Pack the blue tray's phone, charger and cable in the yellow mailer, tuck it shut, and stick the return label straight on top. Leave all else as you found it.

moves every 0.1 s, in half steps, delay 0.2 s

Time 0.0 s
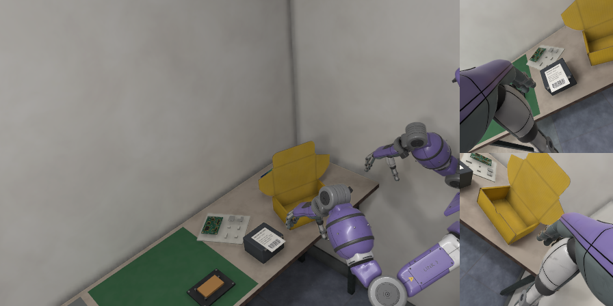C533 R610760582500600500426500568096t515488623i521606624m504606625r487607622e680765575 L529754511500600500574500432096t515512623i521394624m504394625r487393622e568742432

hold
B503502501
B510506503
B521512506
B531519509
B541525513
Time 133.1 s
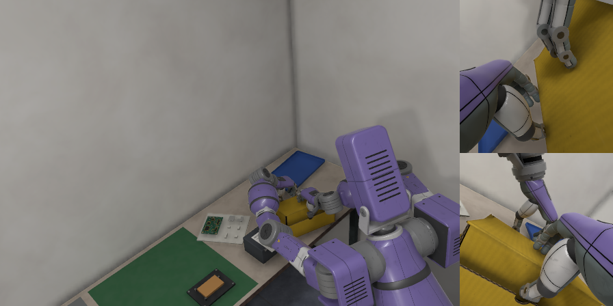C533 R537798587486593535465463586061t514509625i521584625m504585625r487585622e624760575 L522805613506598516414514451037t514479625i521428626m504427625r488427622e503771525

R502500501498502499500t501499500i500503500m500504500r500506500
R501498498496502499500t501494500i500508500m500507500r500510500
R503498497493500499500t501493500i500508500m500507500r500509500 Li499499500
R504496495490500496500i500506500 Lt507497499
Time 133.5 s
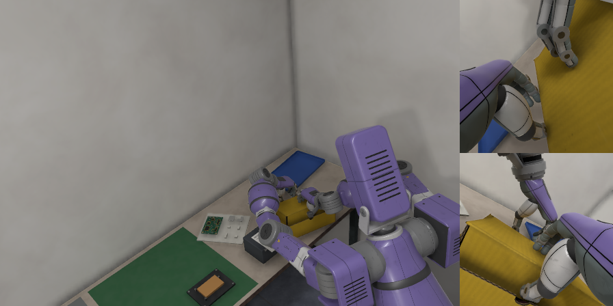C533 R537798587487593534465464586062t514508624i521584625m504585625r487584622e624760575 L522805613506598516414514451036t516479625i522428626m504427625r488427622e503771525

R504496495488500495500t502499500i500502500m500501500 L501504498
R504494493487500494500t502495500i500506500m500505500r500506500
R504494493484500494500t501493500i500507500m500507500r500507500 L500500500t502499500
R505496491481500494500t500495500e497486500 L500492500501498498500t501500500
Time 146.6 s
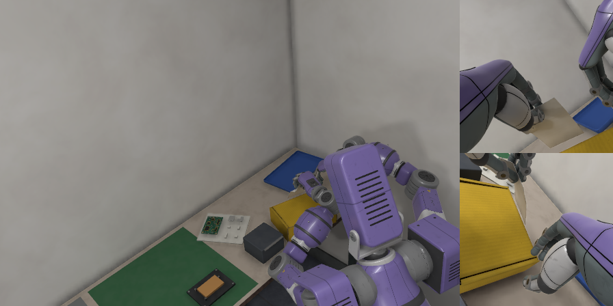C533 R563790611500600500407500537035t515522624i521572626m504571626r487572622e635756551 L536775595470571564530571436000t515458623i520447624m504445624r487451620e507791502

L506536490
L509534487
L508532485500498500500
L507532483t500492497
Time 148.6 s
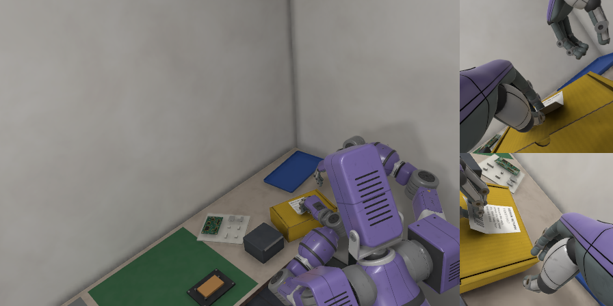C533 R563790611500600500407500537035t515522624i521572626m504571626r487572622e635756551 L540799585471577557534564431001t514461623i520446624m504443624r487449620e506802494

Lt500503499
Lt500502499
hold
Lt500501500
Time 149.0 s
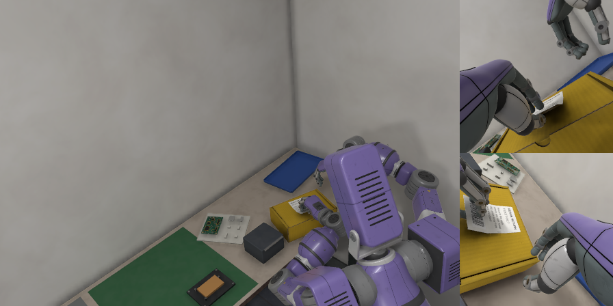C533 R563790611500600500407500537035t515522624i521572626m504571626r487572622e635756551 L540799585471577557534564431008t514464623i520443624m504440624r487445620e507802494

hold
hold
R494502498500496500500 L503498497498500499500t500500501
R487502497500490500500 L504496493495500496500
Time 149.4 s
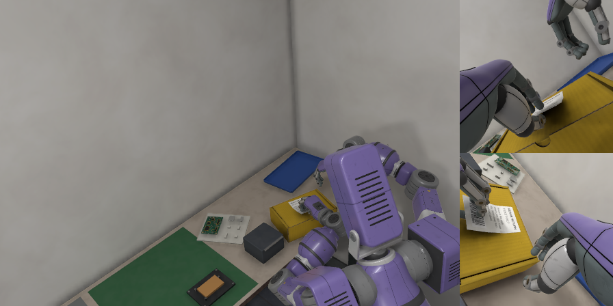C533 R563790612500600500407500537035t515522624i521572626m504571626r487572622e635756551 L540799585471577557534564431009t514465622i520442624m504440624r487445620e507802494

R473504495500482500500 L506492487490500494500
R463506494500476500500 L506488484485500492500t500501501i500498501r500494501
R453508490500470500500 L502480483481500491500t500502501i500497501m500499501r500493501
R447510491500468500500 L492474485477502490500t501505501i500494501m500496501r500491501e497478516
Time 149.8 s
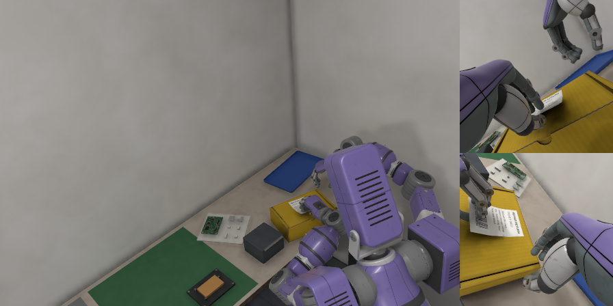C533 R560790611500600500405500531035t515522624i521571626m504571626r487572622e632756552 L541798583473579555535561429009t514465623i520442624m504440624r487445620e507802494

R443510489500464500500 L471470485477506490500t501510501i501489501m500490501r500489501
R443510489500464500500 L448470486481510491500t501515500i501485500m500486500r500486500
R440512487501468498500 L423478485488514495500t500518500i500483500m500483500r501485500
R438514483501474498500 L404482485494516498500t500516500i500485500m500485500r501487500
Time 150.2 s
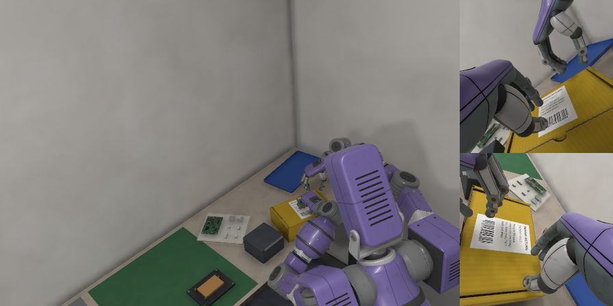C533 R549792609500600500400500505035t515522624i521571626m504571626r487572622e619756554 L538793579481589542537546419024t515472625i521434626m503433625r487433622e506798496

R436516481500480500500 L388486484497518500500r500490500e406496449
R442516481500486500500 L384488483498518499500e407490442
R456514483 L387488483498518499500e414488437
R471512488 L387488483498518499500
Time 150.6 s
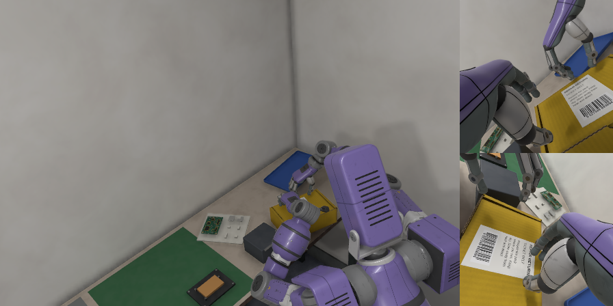C533 R536795605500600499401500488035t515522624i521571626m504571626r487572622e603755553 L518789576487591540528542413058t515490625i521417626m503416625r488417622e491797489

R484508494 L397488484500518500500
L416492487500514500500
L437494493500510500500
L460496494500506500500
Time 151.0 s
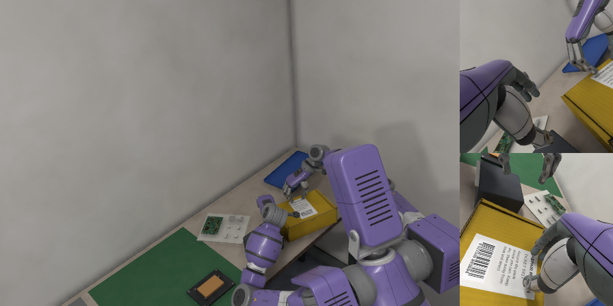C533 R531797603500600500401500486035t515522624i521571626m504571626r487572622e598756552 L497787572492591540517541410060t515491625i521416626m503416625r487416622e476795477

L480498498500504500500
hold
hold
L500500500
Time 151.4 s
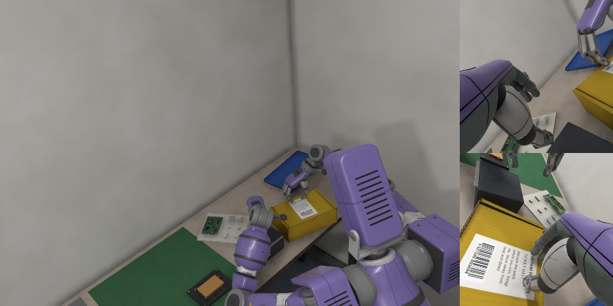C533 R531797603500600500401500486035t515522624i521571626m504571626r487572622e598756552 L489786571494591540513541410060t515491625i521416626m503416625r487416622e470793471

hold
R500502500
R502506501
R503510500500498500500
R504512498
R507512492
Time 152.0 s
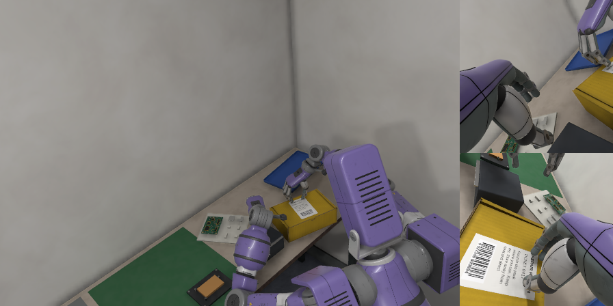C533 R531798603500600500401500486035t515522624i521571626m504571626r487572622e598756552 L489786572494591541513541410060t515491625i521416626m503416625r487416622e470793471

R509512484e540514506
R514510472e557514508
R518508465e564516506
R521506458e565516504
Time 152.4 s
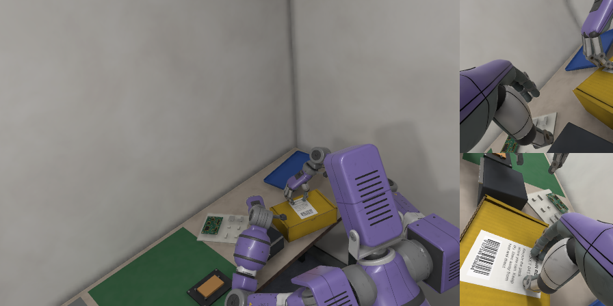C533 R532800602500600500401500485035t515522624i521571626m504571626r487572622e601758552 L489786572494591540513541410060t515491625i521416626m503416625r487416622e470793471

R521506455e562514502
R520506453
R520506453
R519506458i500499499m500501500
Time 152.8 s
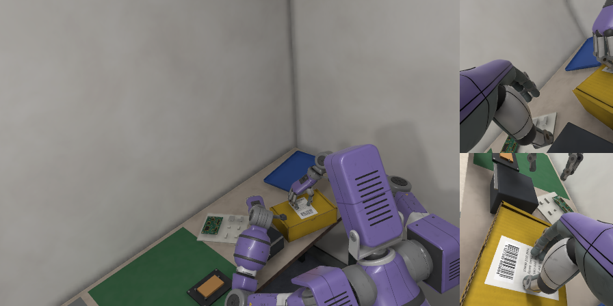C533 R536801594500600501401500485034t515522624i521571626m504571625r487572622e615761553 L489786572494591540513541410060t515491625i521416626m503416625r487416622e470793472

R518506465
R512506474 L500500500
R507504483i500501500
hold
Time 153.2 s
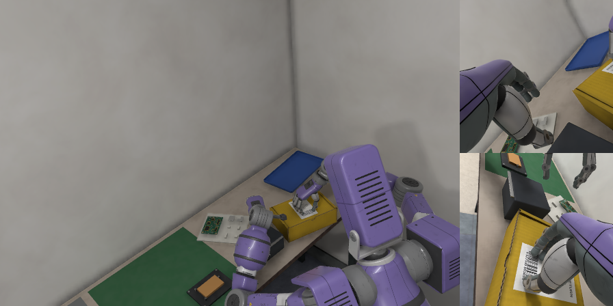C533 R539801585500600501401500485034t515522624i521570625m504571625r487572622e624763553 L489786571494591541513541410060t515491625i521416626m503416625r487416622e470793472

R501504498500498500500
hold
Rt501500500
R502502501t501496500i500503501m500504501r500503500
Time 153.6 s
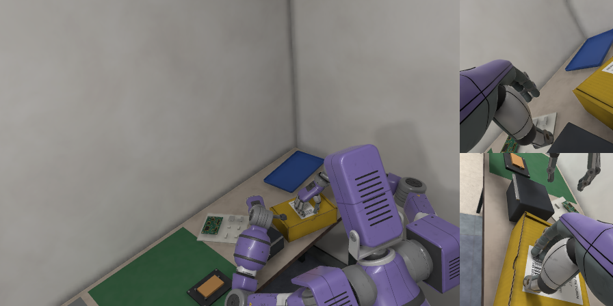C533 R540801583500600500401500485034t514523624i521571625m504571625r487572622e626763552 L489786571494591540513541410060t515491625i521416626m503416625r487416622e470793472

R503494503t501489500i500509501m500511501r500508500
R509484508498502499500t501483499i500512500m500518500r500512500
R521470516500506500500t500489500i500510500m500514500
R534458525500510500500t499496500m500504500
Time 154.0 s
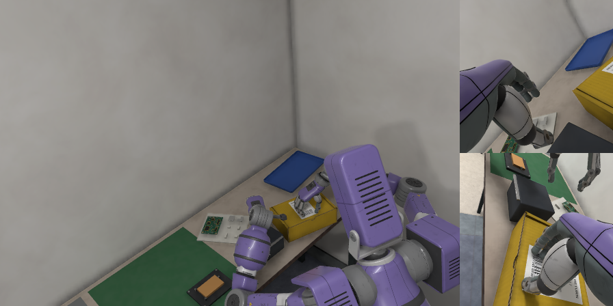C533 R541801583500600500401500485046t516516624i521577626m504578626r487577622e626763552 L489786571494591540513541410060t515491625i521416626m503416625r487416622e470793472

R550452534500514500500m500498500
R561452540500518500500e537472495
R571454546500524500500e545472491
R574460546500524500500m500499500e543474490
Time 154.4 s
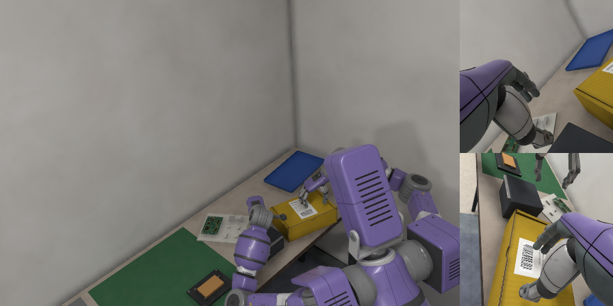C533 R549792589500600500400500493061t515509624i521584626m504586626r487584622e630760552 L489786571494591541513541410060t515491625i521416626m503416625r487416622e470793472

R569464542500522500500
R558468537500518500500
R541478526500514500500
R527486518500510500500
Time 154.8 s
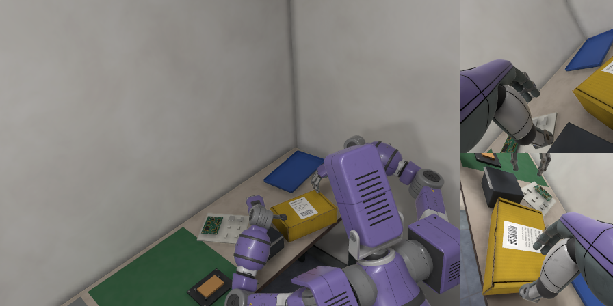C533 R561785597500600500400500507060t515509624i521584626m504584625r487584622e638755550 L489786571494591541513541410060t515491625i521416626m503416625r487416622e470793472

R513494509
hold
hold
hold
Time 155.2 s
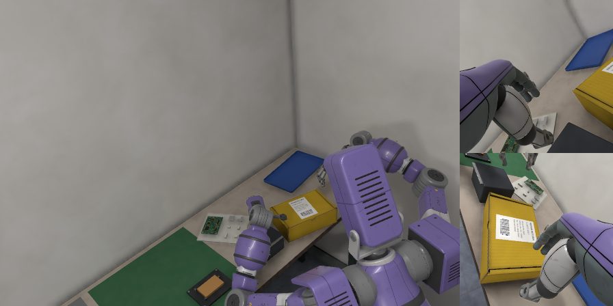C533 R568782601499600500401499514060t515509624i521584626m504584625r487584622e641753550 L489786571494591541513541410060t515491625i521416626m503416625r487416622e470793472

hold
hold
hold
hold
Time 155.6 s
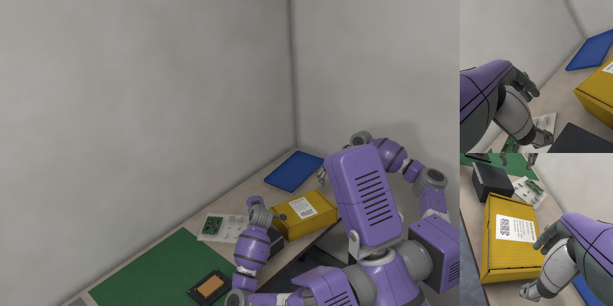C533 R567782601500600500401500514060t515509624i521584626m504584625r487584622e641753550 L489786571494591540513541410060t515491625i521416626m503416625r487416622e470793472

hold
hold
hold
hold
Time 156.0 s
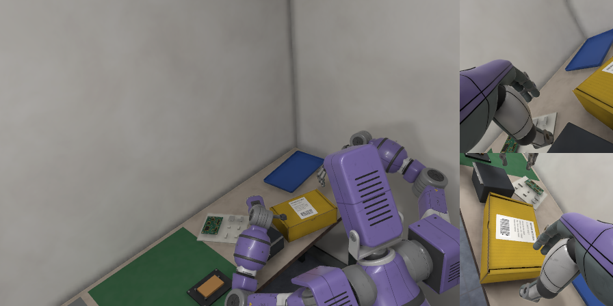C533 R567782601500600500401500514060t515509624i521584626m504584625r487584622e641753550 L489786571494591540513541410060t515491625i521416626m503416625r487416622e470793472

done
